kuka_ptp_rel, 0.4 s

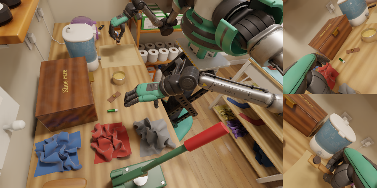R joints 0 25 -1 138 16 -91 15, 412 -237 150, 8 -5 -100, 100 5 8, 11, tips 16 32 125, 20 58 125, 4 57 125, -13 55 122, -28 55 110. L joints 135 99 -145 135 63 -45 21, 393 258 155, 8 -4 -100, -90 42 -9, 96, tips 15 12 123, 21 -106 124, 4 -106 125, -13 -107 122, -28 -104 102. Torso joints 339. Base. Camera 528 559 614, -24 -58 -78, -96 27 10

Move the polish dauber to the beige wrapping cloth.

R: PTP_REL {A1 0.25, A2 -0.01, A3 0.05, A4 -0.55, A5 0.20, A6 0.17, A7 -0.16}
R: GRIP(0.0)
L: PTP_REL {A1 1.55, A2 -0.71, A3 -1.64, A4 -0.39, A5 -0.09, A6 0.11, A7 0.50}
SET_base({forward 8.0, left -13.3, turn_left -2.74})
